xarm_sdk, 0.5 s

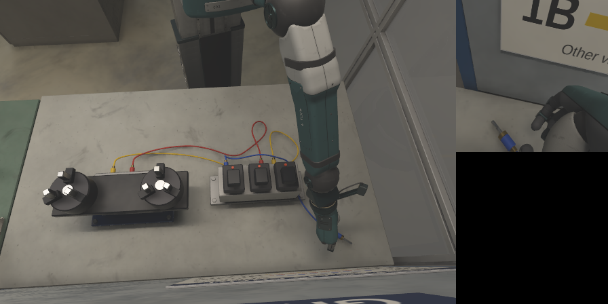R 750 127 56, 6 46 -89, 86 -48 -19, 13, tips 18 27 106, 18 66 108, 7 43 74. Base. Camera 751 -184 844, -38 11 -92, 30 95 -1
arm.set_servo_cartesian([749.8, 126.9, 55.6, -167.8, -24.6, 55.5])
arm.set_gripper_position(111)
arm.move_thumb(17.7, 27.2, 106.4)
arm.move_index(17.7, 66.4, 107.6)
arm.move_middle(6.5, 43.1, 73.7)
base.move(0.0, 0.0, 0.0)

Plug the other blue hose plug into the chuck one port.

arm.set_servo_cartesian([761.4, 134.0, 47.9, -168.9, -24.6, 57.5])
arm.move_thumb(17.6, 27.1, 106.4)
arm.move_index(17.7, 66.5, 107.5)
arm.move_middle(6.5, 43.3, 73.5)
base.move(0.2, 0.0, 0.0)
